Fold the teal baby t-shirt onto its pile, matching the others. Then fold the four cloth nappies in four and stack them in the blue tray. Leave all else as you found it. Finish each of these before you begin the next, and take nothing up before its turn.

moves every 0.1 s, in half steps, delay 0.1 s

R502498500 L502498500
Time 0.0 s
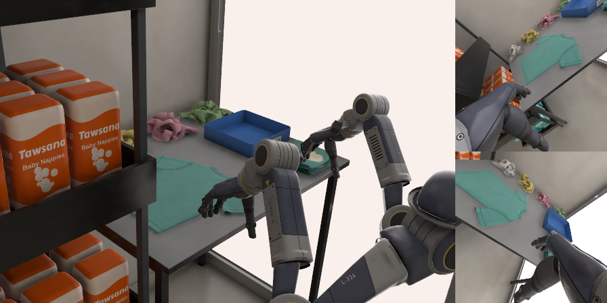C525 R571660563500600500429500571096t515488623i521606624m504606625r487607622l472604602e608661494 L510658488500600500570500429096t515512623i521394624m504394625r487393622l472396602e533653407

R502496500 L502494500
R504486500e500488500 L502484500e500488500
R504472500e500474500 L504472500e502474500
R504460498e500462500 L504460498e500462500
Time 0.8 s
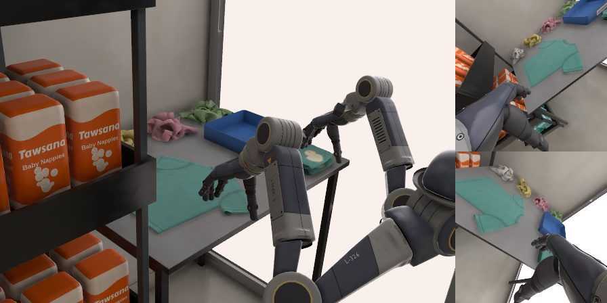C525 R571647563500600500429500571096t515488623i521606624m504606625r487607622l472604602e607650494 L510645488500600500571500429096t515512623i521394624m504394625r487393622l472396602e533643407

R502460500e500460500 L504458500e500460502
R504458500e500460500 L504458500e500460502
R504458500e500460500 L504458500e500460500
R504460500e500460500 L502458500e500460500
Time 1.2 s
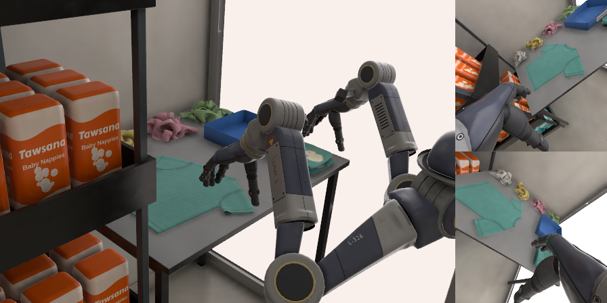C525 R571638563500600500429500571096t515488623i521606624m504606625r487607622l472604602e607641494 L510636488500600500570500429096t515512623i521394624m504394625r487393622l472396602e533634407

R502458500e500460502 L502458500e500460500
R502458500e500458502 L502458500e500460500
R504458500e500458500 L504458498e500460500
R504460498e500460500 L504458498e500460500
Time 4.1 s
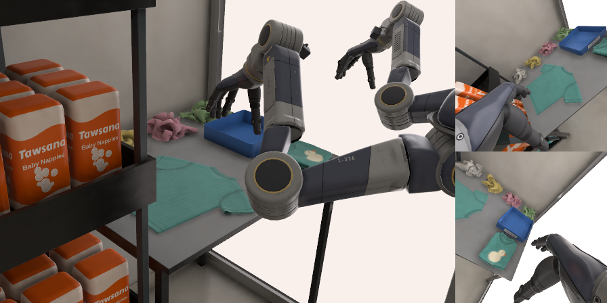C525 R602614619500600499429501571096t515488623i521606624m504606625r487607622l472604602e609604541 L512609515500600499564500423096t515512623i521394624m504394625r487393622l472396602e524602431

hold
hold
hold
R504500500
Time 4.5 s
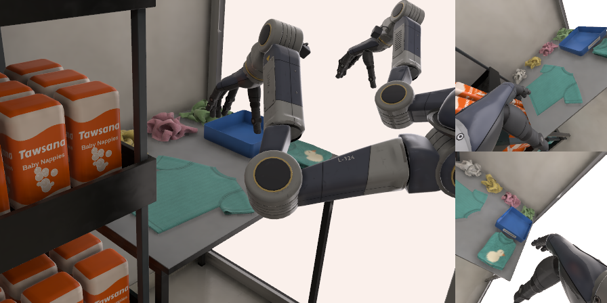C525 R602613619500600500429500571096t515488623i521606624m504606625r487607622l472604602e609604542 L511608515500600500564500424096t515512623i521394624m504394625r487393622l472396602e524602431

L504498498
hold
hold
hold
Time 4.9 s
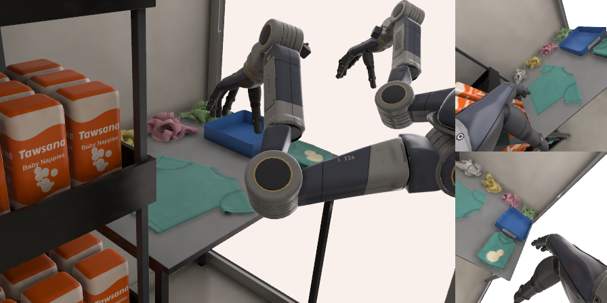C525 R602614619500600500429500571096t515488623i521606624m504606625r487607622l472604602e609604542 L512608515500600500564500424096t515512623i521394624m504394625r487393622l472396602e524602431

L504498500500502500500
L506496505502504500500
L511496509506506501500e503516506
L515496516510508501500e508532519
L518494522514512501500e513546527
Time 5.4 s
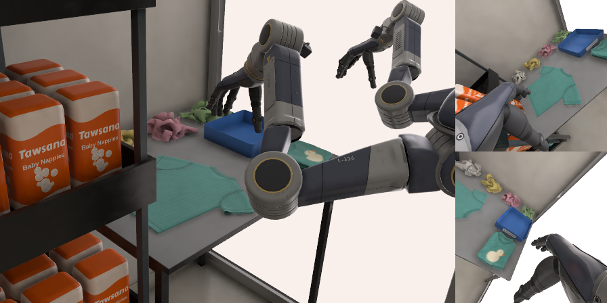C525 R602613619500600500429500571096t515488623i521606624m504606625r487607622l472604602e609604542 L513608516500600502562502422096t515512623i521394624m504394625r487393622l472396602e524603431

L522494524516514502500e519554534
L520496522518512502500e527564537
L516500518520510502500e536572542
L513508513520508502500e546578543
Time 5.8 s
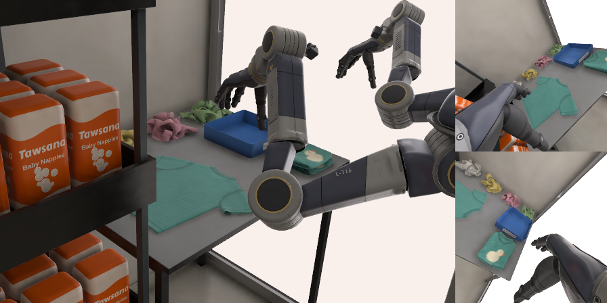C525 R602613619500600500429500571096t515488623i521606624m504606625r487607622l472604602e609604542 L516607522499599514555512417096t515512623i521394624m504394625r487393622l472396602e528615438

L509518507518506502500e556580540
L502528498516502500500e567580537
L497542488512496499500e575578532
L494558475506492499500e580576524
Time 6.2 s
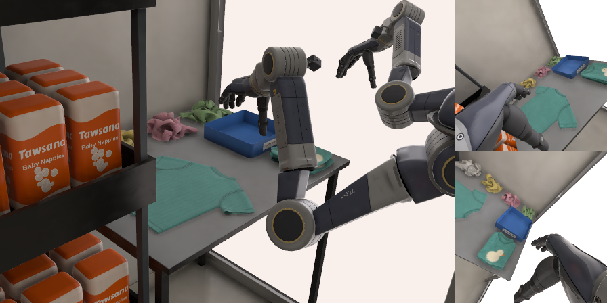C525 R602613619500600500429500571096t515488623i521606624m504606625r487607622l472604602e609604542 L517610524499596528551524418096t515512623i521394624m504394625r487393622l472396602e540632447

L491572465500490498500e585570516
L490584455496488498500e588562507
L494592443490486497500e587554498
L497596433484486496500e583544492
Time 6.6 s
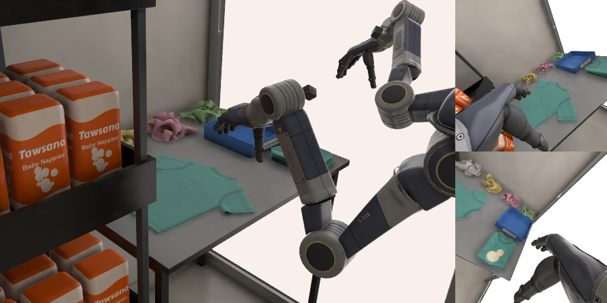C525 R602614619500600500429500571096t515488623i521606624m504606625r487607622l472604602e609604542 L515626517499596529558525422096t515512623i521394624m504394625r487393622l472396602e559648450

L501596428480486498500e578536486
L505590426478488498500e570528481
L507580426478490498500e558522482
L509566431478490498500e548516483
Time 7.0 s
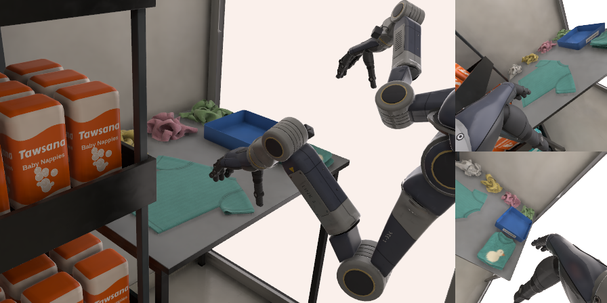C525 R602613619500600500429500571096t515488623i521606624m504606625r487607622l472604602e609604542 L515647501499599516566513426096t515512623i521394624m504394625r487393622l472396602e577656447

L510552441480492498500e538510484
L508538455484496498500e525506486
L505524468490498499500e515504491
L504510484
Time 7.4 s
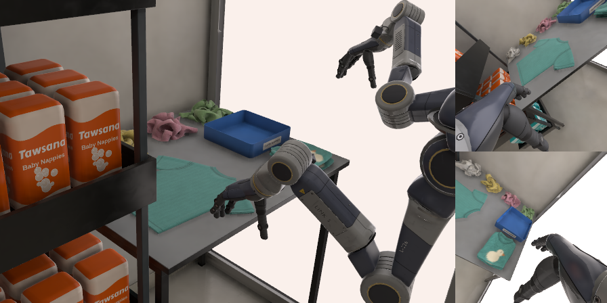C525 R602613619500600500429500571096t515488623i521606624m504606625r487607622l472604602e609604542 L517660488500600502570502429096t515512623i521394624m504394625r487393622l472396602e586659443

hold
hold
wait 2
R502498498502504500500
R500500496504506498500e504522496
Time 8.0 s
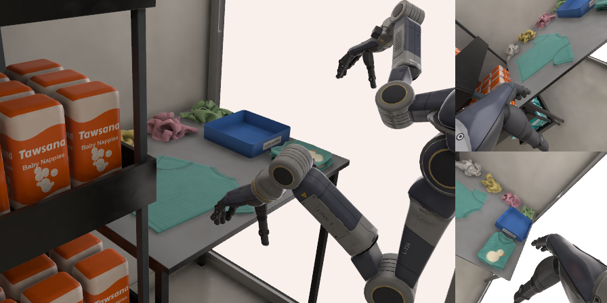C525 R602614619500600500429500571096t515488623i521606624m504606625r487607622l472604602e609604542 L518661486500600500570500429096t515512623i521394624m504394625r487393622l472396602e587660442

R499500492507508495500e510536497
R497502490509510493500e513542495
R489502487511510495500e515548491
R480506480513508495500e521556490
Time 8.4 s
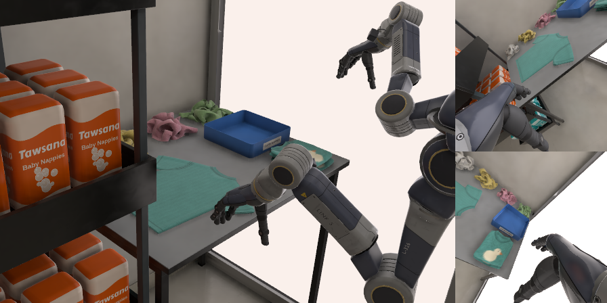C525 R602614618504600505434499575096t515488623i521606624m504606625r487607622l472604602e610611541 L517661486500600500570500429096t515512623i521394624m504394625r487393622l472396602e587660442

R473508471515508493500e527562489
R464512460515506495500e532566483
R453518449514502497500e536568481
R442526434514496497500e542570478
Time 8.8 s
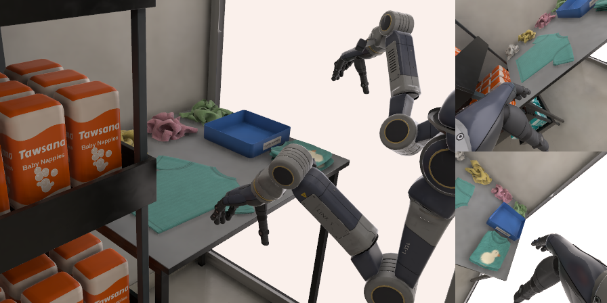C525 R596616613508599515438493578096t515488623i521606624m504606625r487607622l472604602e616624538 L517661486500600500570500429096t515512623i521394624m504394625r487393622l472396602e587659442

R436538419512492499500e549568475
R431548403508486501500e553566473 L500498498
R433560385504482502500e555562471
R438568371500480504500e559558470
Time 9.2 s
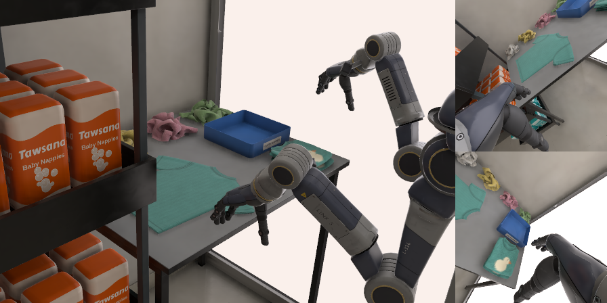C525 R582624596508596525434486574096t515488623i521606624m504606625r487607622l472604602e626639532 L517661486500600500570500429096t515512623i521394624m504394625r487393622l472396602e587659442

R447574360496476504500e559550470
R460578351490474503500e559544472
R475578349484476502500e557536471
R489572350482478500500e553530473
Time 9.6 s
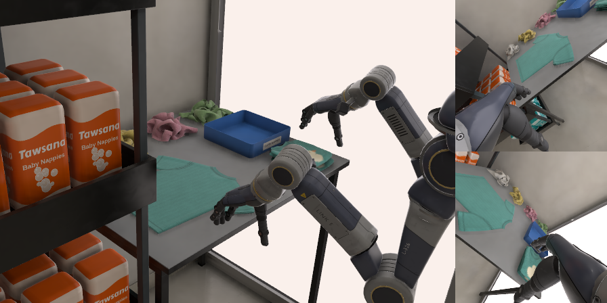C525 R570640565502597524422486561096t515488623i521606624m504606625r487607622l472604602e640651525 L517661486500600500570500429096t515512623i521394624m504394625r487393622l472396602e587660442

R502564358482478500500e549524477
R511556370480480500500e544520480
R515546389480484498500e538514484
R519536409484486498500e529510487
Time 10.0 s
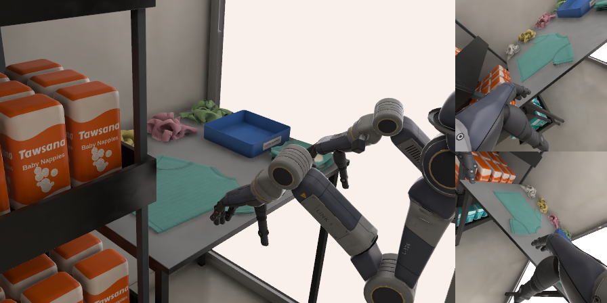C525 R569655533499599510413494549096t515488623i521606624m504606625r487607622l472604602e651657520 L517661486500600500570500429096t515512623i521394624m504394625r487393622l472396602e587660442

R517524431488490499500e521508490
R512514455490494497500e513504493
R508506479e504500496
hold
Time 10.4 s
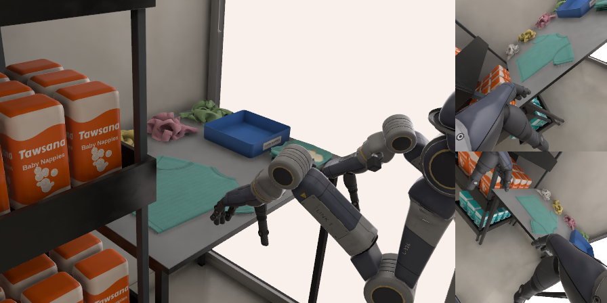C525 R573661517500600501410500543096t515488623i521606624m504606625r487607622l472604602e656658517 L517661486500600500570500429096t515512623i521394624m504394625r487393622l472396602e587659442

R502500500
hold
hold
B503500500
B510501500
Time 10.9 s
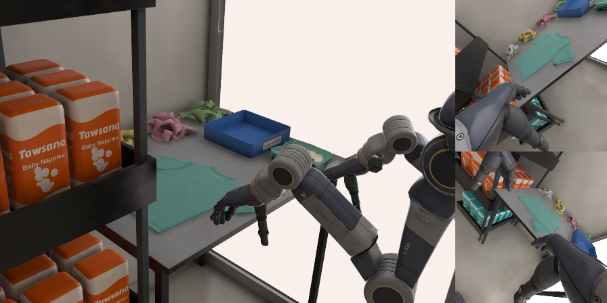C525 R573661517500600500410500543096t515488623i521606624m504606625r487607622l472604602e656658517 L517661486500600500570500429096t515512623i521394624m504394625r487393622l472396602e587659442

B521503500
B531504500
L496504504498500500500 B540505500
B548506500
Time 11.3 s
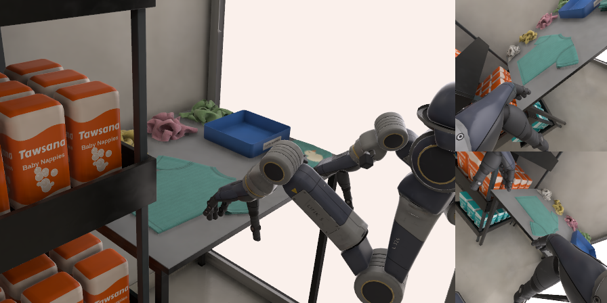C525 R567661521500600500410500543096t515488623i521606624m504606625r487607622l472604602e650658522 L511660491500600501570501429096t515512623i521394624m504394625r487393622l472396602e580659448

B553507500
B555507500
B556507500
B554507500
